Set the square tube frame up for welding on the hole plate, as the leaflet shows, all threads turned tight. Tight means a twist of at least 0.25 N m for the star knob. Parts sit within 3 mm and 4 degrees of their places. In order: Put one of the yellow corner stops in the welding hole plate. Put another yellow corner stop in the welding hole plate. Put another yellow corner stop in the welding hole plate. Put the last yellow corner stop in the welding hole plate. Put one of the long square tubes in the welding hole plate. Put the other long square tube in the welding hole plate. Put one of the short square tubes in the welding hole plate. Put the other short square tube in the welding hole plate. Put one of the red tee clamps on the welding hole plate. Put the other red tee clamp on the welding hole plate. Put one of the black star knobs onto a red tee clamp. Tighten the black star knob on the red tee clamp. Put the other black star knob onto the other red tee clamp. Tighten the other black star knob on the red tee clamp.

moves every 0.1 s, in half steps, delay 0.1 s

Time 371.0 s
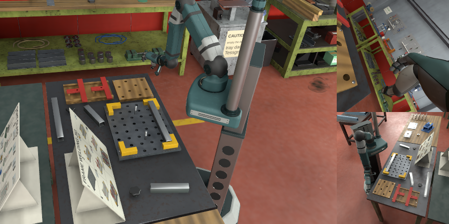C538 R488773716479581555427450546050t515514625i524579625m506579625e531657664

R375492445497474499500
R379490440496474498500
R381492433495474496500
R385490428495476496500
R388490422495476493500
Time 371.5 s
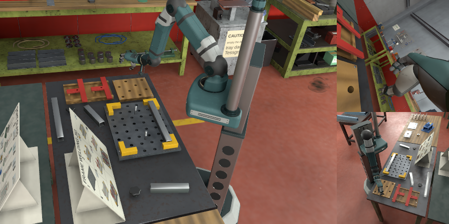C538 R457771702470583547417453530050t515514625i524579625m506579625e521657653

R390490418495476493500
R397492413494476492500
R401492408493478490500
R404490403493478490500
R408490398494478487500
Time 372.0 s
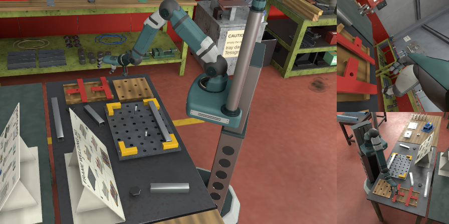C538 R430769680468587537409461513050t515514625i524579625m506579625e514657641

R413492395493478486500
R416492392494478485500
R421490389494478485500
R426490386494480485500
R433492381496480483500
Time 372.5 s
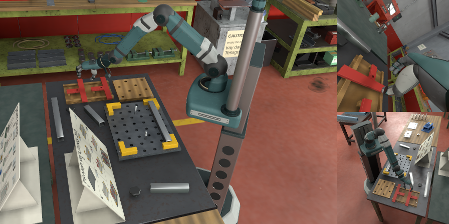C538 R408767653474593526403474497050t515514625i524579625m506579625e507661629

R436492379498480482500
R442492377498480482500
R447492376498480482500
R451492376499482484500
R458492379499482484500
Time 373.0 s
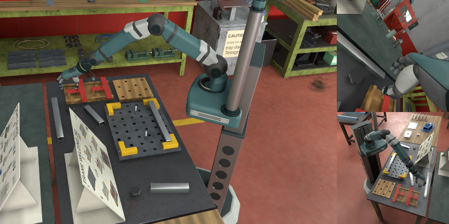C538 R393765622486597520403490479050t515514625i524579625m506579625e501669616

R469494398498486487500
R477496421500488490500
R487498446501492494500
R493498468501496497500
R497498485
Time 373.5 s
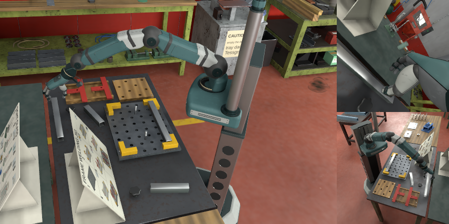C538 R386764601494598519405500468050t515514625i524579625m506579625e497677608

hold
hold
hold
R500482500
R500464500500500500500
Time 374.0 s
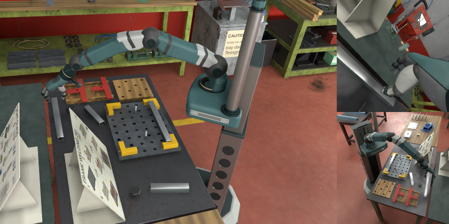C538 R386763600494598519405500468050t515514625i524579625m506579625e497677608

R500450500
R500448500
R500458500
R501472502
hold
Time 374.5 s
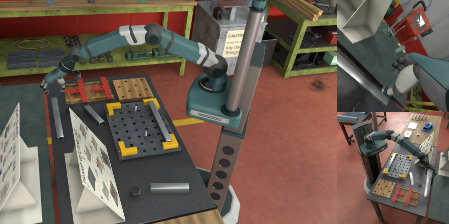C538 R386752600494598519405500468050t515514625i524579625m506579625e499672608

hold
R500500500
hold
R500502500
R501518497
R501542494
R500576490
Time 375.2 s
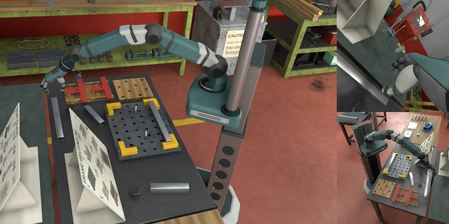C538 R386754599494598519405500468050t515514625i524579625m506579625e499673608

R501600487500498500500
R501598487
R500580490
R502552492
R502532496500498500500
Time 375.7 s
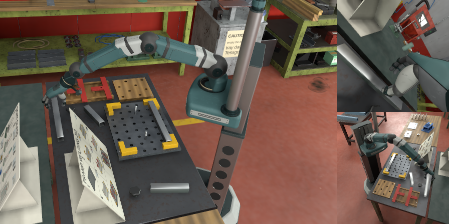C538 R386777597494598518406500467050t515514625i524579625m506579625e494685607

R501514497
hold
hold
hold
hold
R499520506
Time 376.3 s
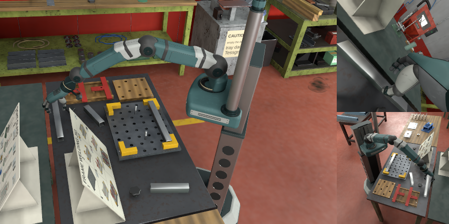C538 R386779596494598519406500466050t515514625i524579625m506579625e494686606

R497542509500500500500
R497556509
R499556506
R499544503
R500530500
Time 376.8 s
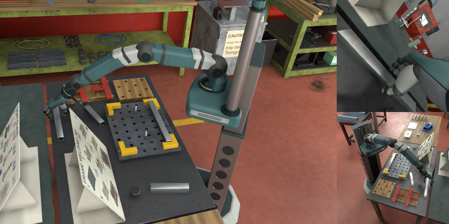C538 R386792598494598519406501467050t515514625i524579625m506579625e492696607

R500514500
R500506500500500500500
hold
hold
Rt500505500i500495500m500495500
hold
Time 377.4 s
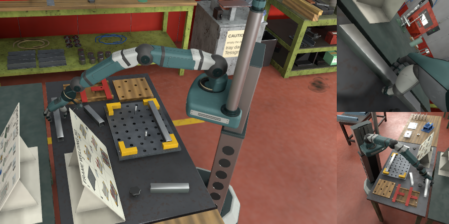C538 R386794598494598519406500467050t515514625i524579625m506579625e492698607

Rt500505500i500495500m500495500
Rt500505500i500495500m500495500
Rt500505500i500496500m500495500
Ri500496500m500495500
Rt500505500i500496500m500495500
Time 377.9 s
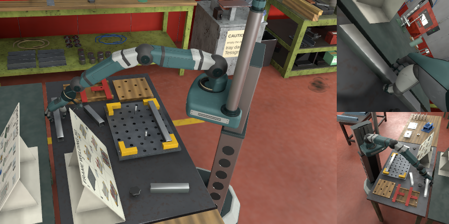C538 R386794598494598519406500467034t515522625i524571625m506571625e492698607

Rt500505500i500496500m500495500
Rt500505500i500496500m500495500
Rt500501500i500495500m500500499
Rt501507498i499498499m500497498
Rt502518495i499493498m500492497
Rt503528490i498489496m499487495
Rt503529490i498487496m499486495
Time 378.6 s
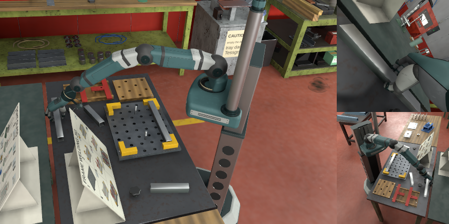C538 R386794598494598519406500467024t515527624i523566625m506566625e492698607

Ri498487496
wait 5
R498498501
hold
hold
hold
R501482502
R502464503
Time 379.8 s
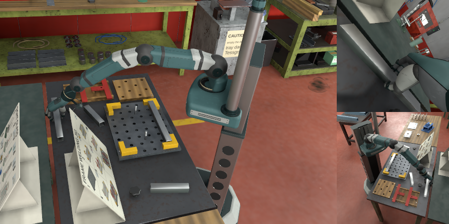C538 R386793598494598519406501467024t515527624i523566625m506566625e492697607

R512444506499500503500
R526434509501500504500
R540420516502498506500
R548414520505498507500
R546422522503498505500
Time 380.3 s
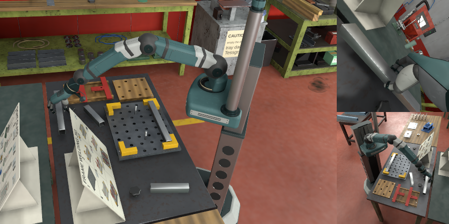C538 R392778600490597520406497466024t516527624i523567625m506566625e498675608

R539436517502498503500
R524458510t501528490
R515474507
R508486504500500500500
hold
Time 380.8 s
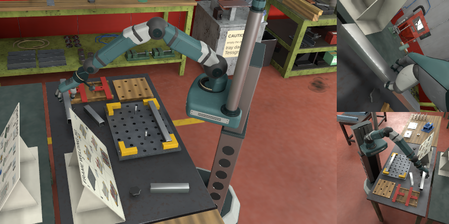C538 R399766603487597522406495465024t515527624i523566625m506566625e503665610

R500496500
hold
hold
B495500499
B485500497
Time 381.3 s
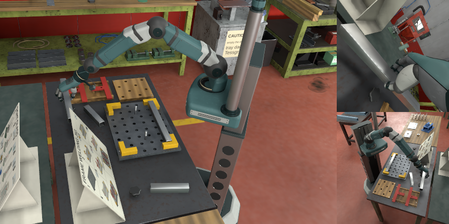C538 R399766603487597522406495465024t515527624i523567625m506566625e504665609

B473500495
B463500493
B454500491
B446501489
B439501488
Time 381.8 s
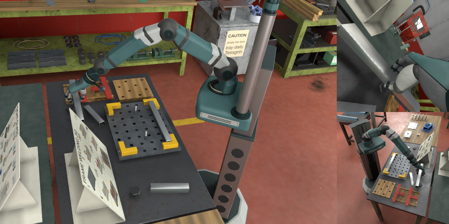C538 R416767602488597522406495467024t515527624i523567625m506566625e523665606

B435501489
B432501490
B431501488
B431501488
B433501489
